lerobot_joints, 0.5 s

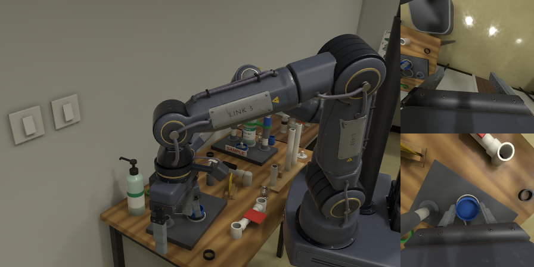R joints -19 74 18 71 -39 66 25, 464 64 55, -18 -11 -98, -51 86 0, 55. L joints 29 4 -3 92 -18 73 -28, 349 470 324, 0 0 -100, 0 100 0, 110. Torso joints 524. Base. Camera 106 974 791, 32 -84 -43, -93 -36 1
{"right_j1.pos": -19.2, "right_j2.pos": 73.8, "right_j3.pos": 18.3, "right_j4.pos": 71.0, "right_j5.pos": -38.8, "right_j6.pos": 66.2, "right_j7.pos": 24.7, "right_grip.pos": 50, "left_j1.pos": 29.0, "left_j2.pos": 4.4, "left_j3.pos": -2.6, "left_j4.pos": 92.2, "left_j5.pos": -17.5, "left_j6.pos": 73.4, "left_j7.pos": -27.9, "left_grip.pos": 100, "t1.pos": 524.1, "forward.pos": 0.0, "left.pos": 0.0, "turn_left.pos": 0.0}

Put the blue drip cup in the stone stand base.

{"right_j1.pos": -19.2, "right_j2.pos": 74.7, "right_j3.pos": 18.0, "right_j4.pos": 70.9, "right_j5.pos": -39.1, "right_j6.pos": 65.3, "right_j7.pos": 24.9, "right_grip.pos": 39, "left_j1.pos": 28.9, "left_j2.pos": 4.4, "left_j3.pos": -2.6, "left_j4.pos": 92.2, "left_j5.pos": -17.5, "left_j6.pos": 73.4, "left_j7.pos": -27.9, "left_grip.pos": 100, "t1.pos": 524.2, "forward.pos": 0.0, "left.pos": 0.1, "turn_left.pos": 0.0}
